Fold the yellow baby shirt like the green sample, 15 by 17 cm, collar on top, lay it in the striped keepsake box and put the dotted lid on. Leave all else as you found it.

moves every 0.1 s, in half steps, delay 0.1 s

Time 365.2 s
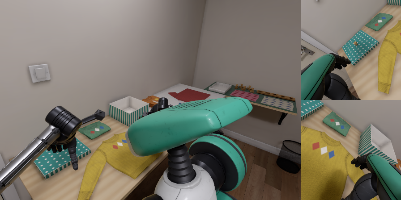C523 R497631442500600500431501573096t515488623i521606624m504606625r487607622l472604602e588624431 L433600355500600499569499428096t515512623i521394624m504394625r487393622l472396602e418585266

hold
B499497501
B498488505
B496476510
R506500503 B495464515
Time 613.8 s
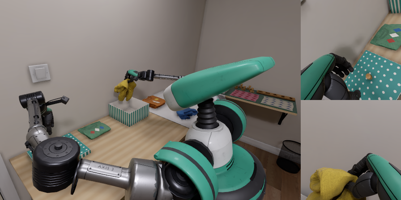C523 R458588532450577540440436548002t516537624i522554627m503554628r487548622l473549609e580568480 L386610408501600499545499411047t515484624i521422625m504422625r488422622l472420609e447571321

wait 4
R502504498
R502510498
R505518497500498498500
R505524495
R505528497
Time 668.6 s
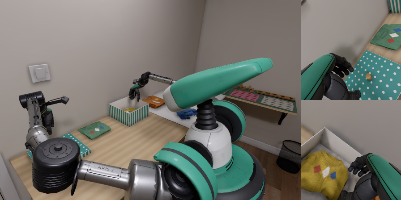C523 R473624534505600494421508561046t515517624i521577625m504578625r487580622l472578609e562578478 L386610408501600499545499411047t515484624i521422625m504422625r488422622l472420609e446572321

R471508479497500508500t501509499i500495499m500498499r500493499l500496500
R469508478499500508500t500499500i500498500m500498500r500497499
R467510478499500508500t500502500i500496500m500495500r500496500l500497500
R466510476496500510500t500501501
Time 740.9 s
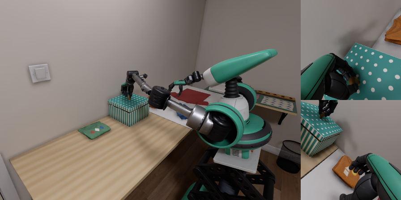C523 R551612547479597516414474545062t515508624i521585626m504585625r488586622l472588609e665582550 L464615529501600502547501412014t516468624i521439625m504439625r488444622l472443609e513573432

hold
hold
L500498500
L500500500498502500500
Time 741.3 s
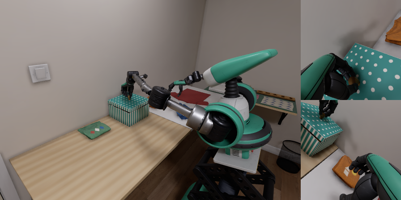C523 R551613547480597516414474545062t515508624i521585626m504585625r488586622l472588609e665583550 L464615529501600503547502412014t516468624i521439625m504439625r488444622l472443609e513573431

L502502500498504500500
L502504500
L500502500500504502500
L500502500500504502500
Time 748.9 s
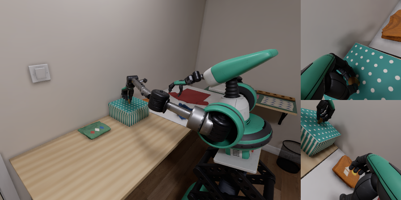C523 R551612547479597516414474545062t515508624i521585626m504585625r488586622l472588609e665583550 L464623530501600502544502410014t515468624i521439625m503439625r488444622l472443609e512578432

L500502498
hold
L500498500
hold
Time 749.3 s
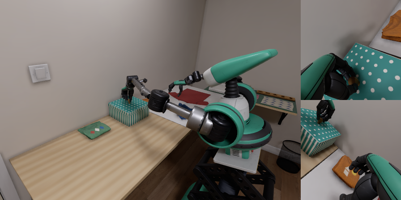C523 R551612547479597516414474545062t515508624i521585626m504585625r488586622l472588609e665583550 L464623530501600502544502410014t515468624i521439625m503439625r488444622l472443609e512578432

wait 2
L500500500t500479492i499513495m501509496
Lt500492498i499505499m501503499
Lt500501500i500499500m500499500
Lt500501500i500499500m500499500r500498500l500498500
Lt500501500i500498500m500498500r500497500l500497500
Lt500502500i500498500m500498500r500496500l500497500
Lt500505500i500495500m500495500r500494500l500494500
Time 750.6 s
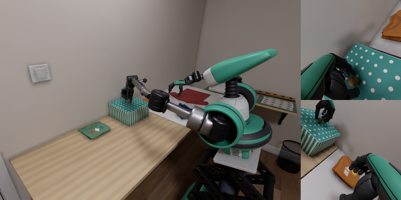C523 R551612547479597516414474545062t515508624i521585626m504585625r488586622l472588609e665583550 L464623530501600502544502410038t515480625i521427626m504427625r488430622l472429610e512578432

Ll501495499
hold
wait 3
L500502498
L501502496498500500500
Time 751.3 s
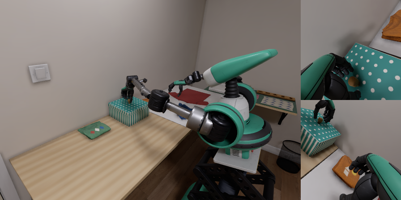C523 R551612547479597516414474545062t515508624i521585626m504585625r488586622l472588609e665583550 L464623530501600502544502410048t515485624i521422626m503422625r488422622l473420609e512578432

L503492496
L502478498
L502466498
L502464498
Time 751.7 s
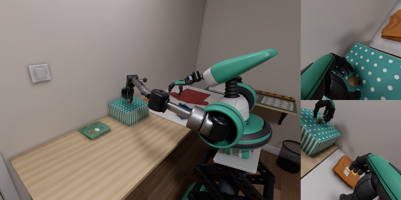C523 R551613547479597516414474545062t515508624i521585626m504585625r488586622l472588609e665583550 L465622530501600501544501410048t515485624i521422626m503422625r488422622l473420609e512577432

L503466496
L503470496
L504472490500498500500
L507474483
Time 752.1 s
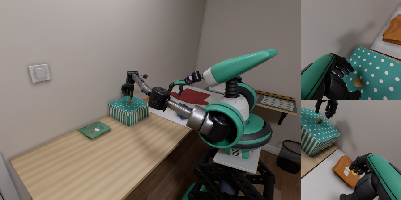C523 R551612547479597516414474545062t515508624i521585626m504585625r488586622l472588609e665583550 L465614529501600501544501410048t515485624i521422626m503422625r488422622l473420609e513574432

L512476468502496502500
L518476454502496502500
L521474441504494503500e474466416
L526476433504494503500e479468409
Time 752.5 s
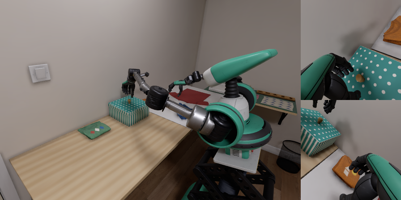C523 R551613547479597516414474545062t515508624i521585626m504585625r488586622l472588609e665583550 L467609523499600502546502411048t515485624i521422626m503422625r488422622l473420609e509570422

L527476426502494502500e489470403
L530476420501492504500
L531478416501492504500
L531478414503492505500
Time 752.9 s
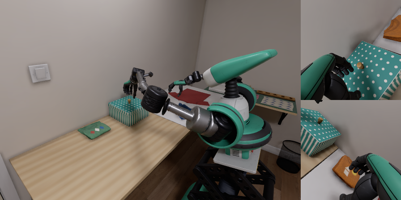C523 R551613547479597516414474545062t515508624i521585626m504585625r488586622l472588609e665583550 L471605510497600505549506413048t515485624i521422626m503422625r488422622l473420609e505564402

L531480414502492502500
L529482418502492502500
L526484423502492502500e514500423
L525486429501492504500e516500430
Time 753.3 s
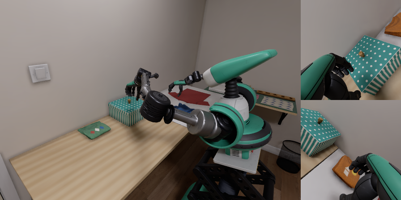C523 R551612547479597516414474545062t515508624i521585626m504585625r488586622l472588609e665583550 L477601493493600507555509417048t515485624i521422626m503422625r488422622l473420609e506563383

L521486439
L519490451500496502500
L512494466
L508496479500498500500
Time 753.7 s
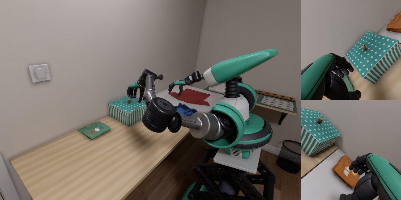C523 R551612547479597516414474545062t515508624i521585626m504585625r488586622l472588609e665582550 L482598478490599508558512420048t515485624i521422626m503422625r488422622l473420609e509564370

L504498489500498500500
L501498496
hold
hold
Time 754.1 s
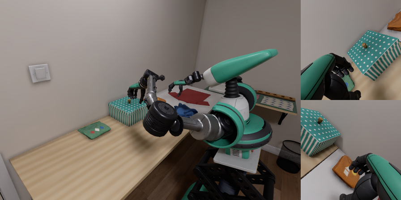C523 R551613547479597516414474545062t515508624i521585626m504585625r488586622l472588609e665582550 L483597475489599508559513421048t515485624i521422626m503422625r488422622l473420609e509565367

hold
hold
hold
hold
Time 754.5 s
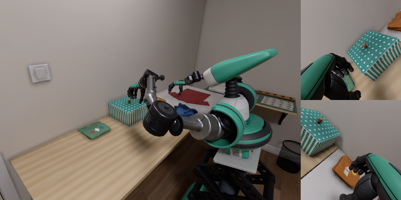C523 R551612547479597516414474545062t515508624i521585626m504585625r488586622l472588609e665582550 L483597475489599508560513421048t515485624i521422626m503422625r488422622l473420609e509565367

hold
hold
hold
hold
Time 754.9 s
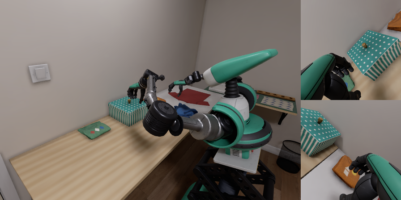C523 R551612547479597516414474545062t515508624i521585626m504585625r488586622l472588609e665582550 L483597475490599508560513421048t515485624i521422626m503422625r488422622l473420609e509565367

done
